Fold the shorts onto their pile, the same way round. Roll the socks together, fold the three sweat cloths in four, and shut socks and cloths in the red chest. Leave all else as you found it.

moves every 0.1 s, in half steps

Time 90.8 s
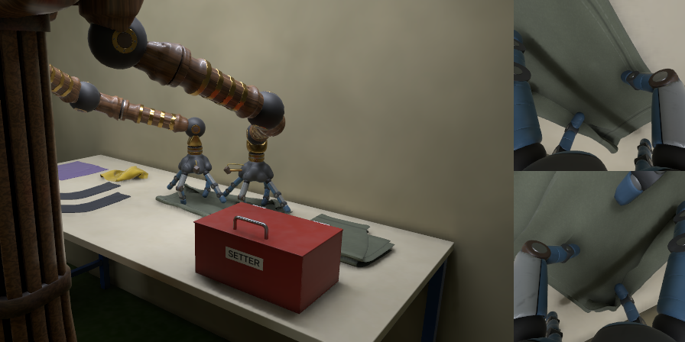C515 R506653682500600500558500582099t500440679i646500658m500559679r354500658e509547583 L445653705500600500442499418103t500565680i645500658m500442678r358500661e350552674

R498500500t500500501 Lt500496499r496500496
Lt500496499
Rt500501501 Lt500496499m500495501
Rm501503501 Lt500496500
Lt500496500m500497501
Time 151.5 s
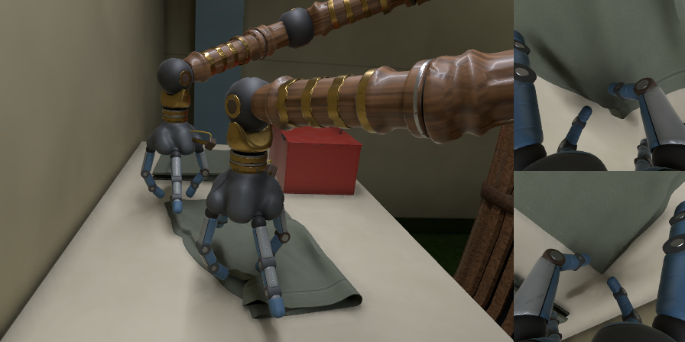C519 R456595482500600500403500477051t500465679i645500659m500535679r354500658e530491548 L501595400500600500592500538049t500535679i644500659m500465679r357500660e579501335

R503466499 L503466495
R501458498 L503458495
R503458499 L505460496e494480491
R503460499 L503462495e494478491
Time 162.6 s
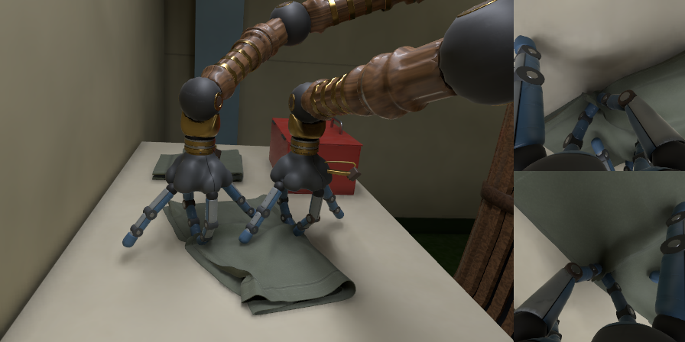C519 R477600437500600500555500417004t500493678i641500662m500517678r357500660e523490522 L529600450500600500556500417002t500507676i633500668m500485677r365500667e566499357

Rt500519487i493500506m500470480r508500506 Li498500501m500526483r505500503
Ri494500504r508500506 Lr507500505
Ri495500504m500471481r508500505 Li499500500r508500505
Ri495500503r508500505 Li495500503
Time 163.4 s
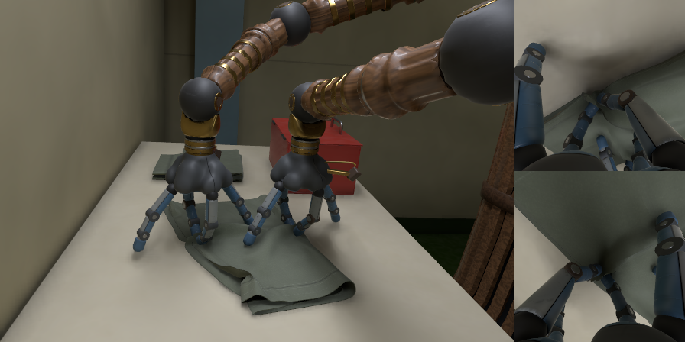C519 R477600437500600500555500417003t500493677i627500672m500516678r376500672e523490522 L529600450500600500556500417002t500507676i623500674m500485677r376500674e566499357

Rr506500503 Li496500502r501500500
Ri498500501r506500503 Lr502500501
Ri498500501r505500503 Li497500501r505500503
Ri498500501 Lr505500502
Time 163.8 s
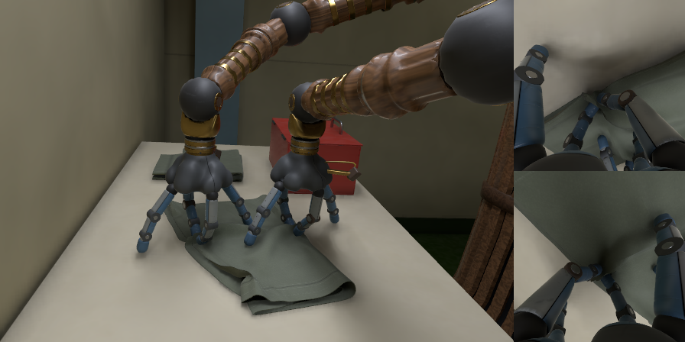C519 R477600437500600500555500417003t500493677i624500674m500516678r383500676e523490522 L529600450500600500556500417002t500507676i619500676m500485677r378500675e566499357

Ri498500501 Li498500501r503500501
Ri498500501 Li497500501
Ri498500501 Lr503500501
Ri498500501
Ri498500501
Lr502500501
Ri498500501
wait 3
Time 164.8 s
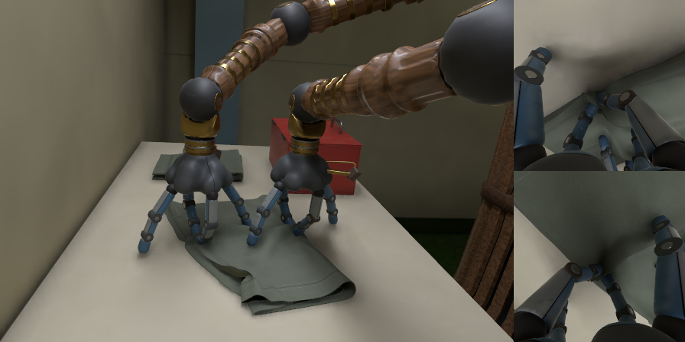C519 R477600437500600500555500417003t500493677i620500675m500516678r384500677e523490522 L529600450500600500556500417002t500507676i615500677m500485677r384500677e566499357

R502490501 L506492499
R502478501 L506480499
R501472498i499500500 L503474499
R501472498i499500500 L504472500
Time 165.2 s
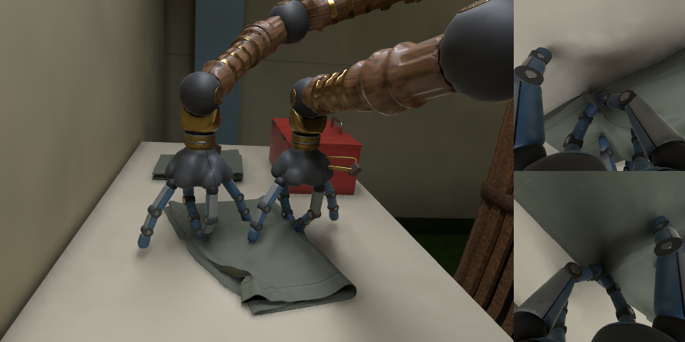C519 R477597437500600500555500417003t500493677i619500676m500516678r384500677e522488523 L530597450500600500556500417002t500507676i615500677m500486677r384500677e565498356

R501470498i499500500 L506470499
R500470500i497500501 L503470499
R500472500 L503472499
R503472499 L504474500
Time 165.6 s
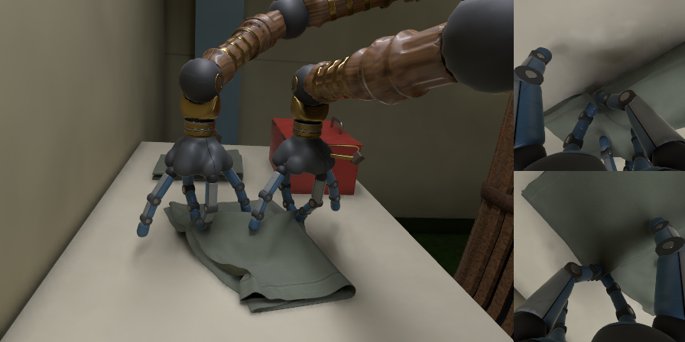C519 R476591437500600500555500417003t500493677i617500677m500516678r384500677e521485525 L530591450500600500556500417002t500507676i615500677m500486677r384500677e565496355

R501472498e494484498 L504474500e493482500
R500472500e493482496 L503472499
R501472498 L503472499
R502474497 L504474500
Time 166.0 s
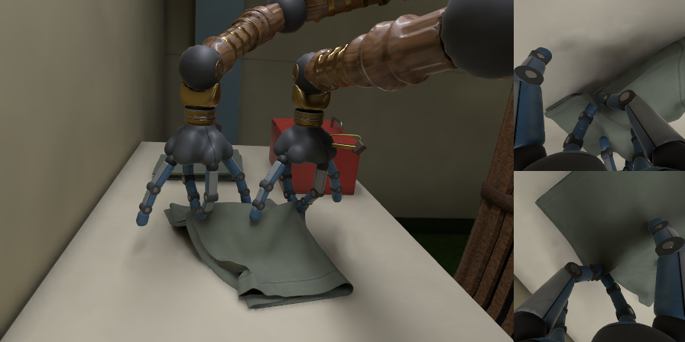C519 R476585437500600500555500417003t500493677i616500677m500516678r384500677e520482526 L530585450500600500556500417002t500507676i615500677m500486677r384500677e563492354

R501482498 L504484500
hold
hold
hold
L504498498
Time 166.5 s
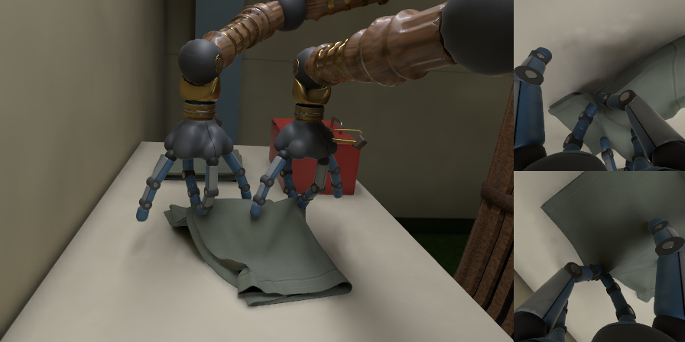C519 R476583437500600500555500417003t500493677i616500677m500516678r384500677e520481527 L530583450500600500556500417002t500507676i615500677m500486677r384500677e563491354

R501486498 L504486498
R501464498 L503464499
R501448498 L503450499
R503444499e493472503 L503446499
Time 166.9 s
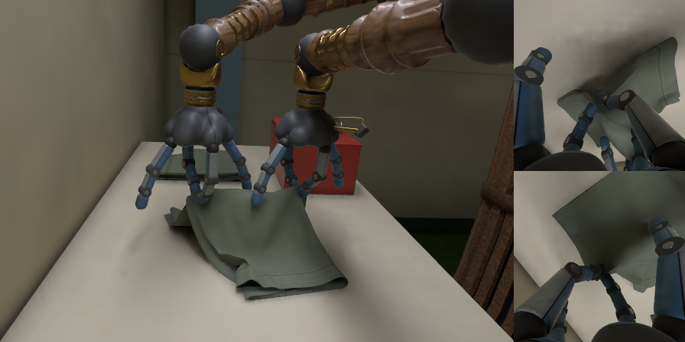C519 R476575437500600500555500417003t500493677i616500677m500516678r384500677e520478528 L530575450500600500556500417002t500507676i615500677m500486677r384500677e562489353

R502444501e493470503 L504446500
R501444498e494472501 L503446499
R501446498500500500500e494474498 L503446499
R501444498 L503448499
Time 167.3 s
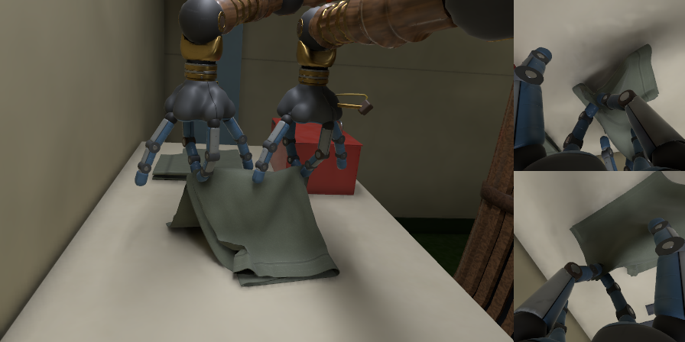C519 R476564437500600500555500417003t500493677i616500677m500516678r384500677e518471530 L530564450500600500556500417002t500507676i615500677m500486677r384500677e561483351

R501444498 L504446498e491470499
R501444498 L504446500
R501444498 L504446500
R501446498 L504448498
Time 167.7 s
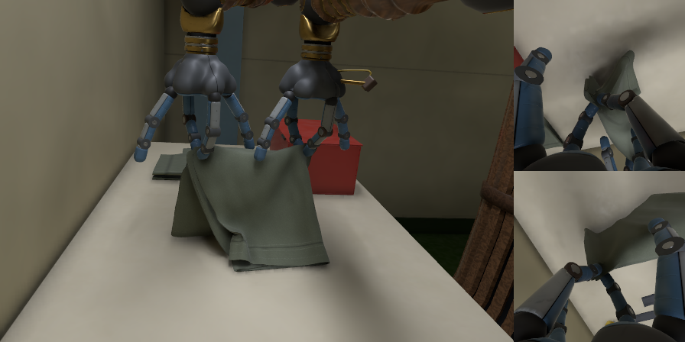C519 R476552437500600500555500417003t500493677i616500677m500516678r384500677e518465532 L530552450500600500556500417002t500507676i615500677m500486677r384500677e559477351

R501444498e494472494 L503446499
R501444498e496470495 L503446499e492470502
R501444498e496472495 L504446500e492468502
R501444498e498476496 L506448499
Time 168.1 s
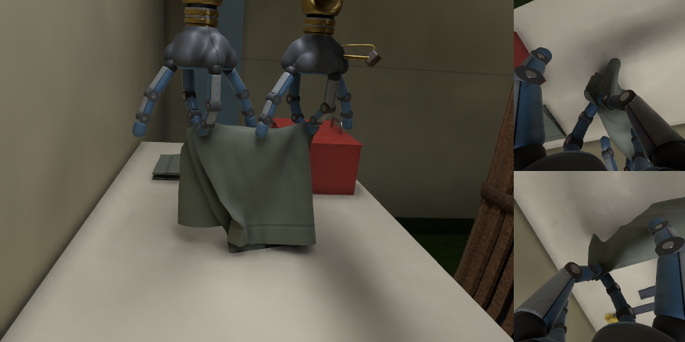C519 R476541437500600500555500417003t500493677i616500677m500516678r385500677e517459533 L530540450500600500556500417002t500507676i615500677m500486677r384500677e558471350

R501444498e498474496 L506446499
R500444500 L503446499
R501456498 L503460499
R501476498 L504480500
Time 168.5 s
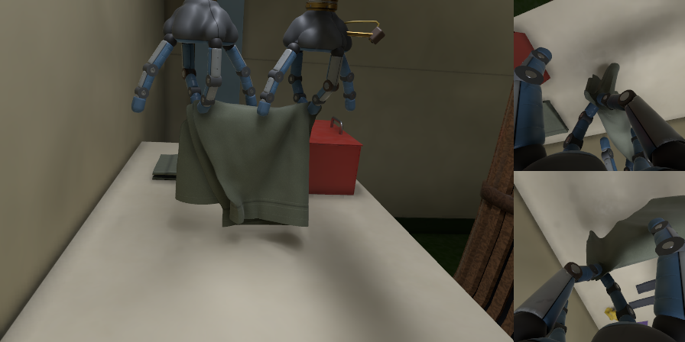C519 R476531437500600500555500417003t500493677i616500677m500516678r384500677e517453533 L530531450500600500556500417002t500507676i615500677m499486677r384500677e557465350

hold
L503498499
hold
hold
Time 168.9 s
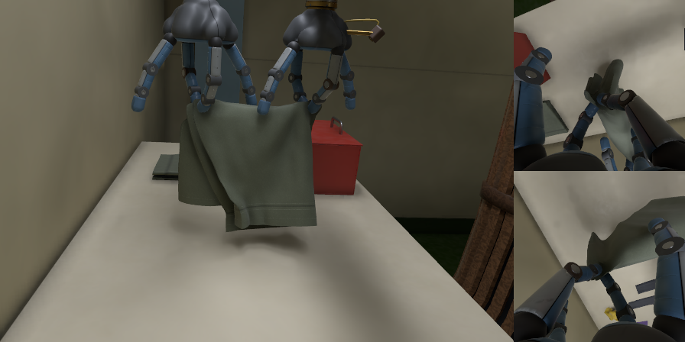C519 R476531437500600500555500417003t500493677i616500677m500516678r384500677e517453533 L530531450500600500556500417002t500507676i615500677m499486677r384500677e557465350

hold
hold
hold
hold
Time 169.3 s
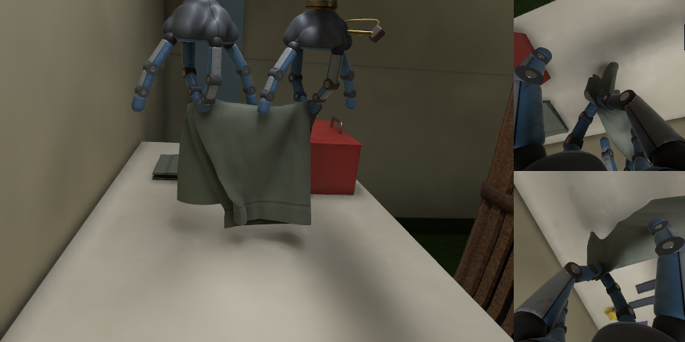C519 R476531437500600500555500417003t500493677i616500677m500516678r384500677e517453533 L530531450500600500556500417002t500507676i615500677m499486677r384500677e557465350

hold
hold
hold
hold
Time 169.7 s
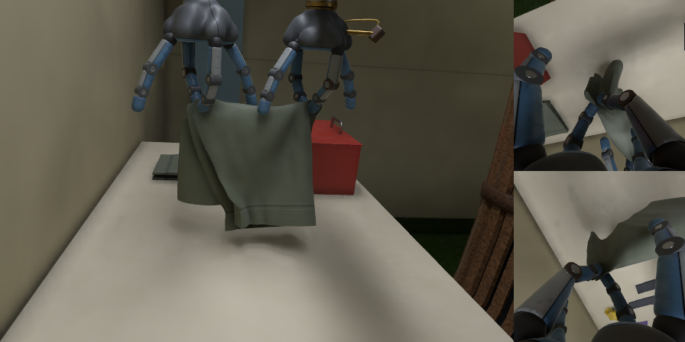C519 R476531437500600500555500417003t500493677i616500677m500516678r384500677e517453533 L530531450500600500556500417002t500507676i615500677m499486677r384500677e557465350

hold
hold
hold
hold
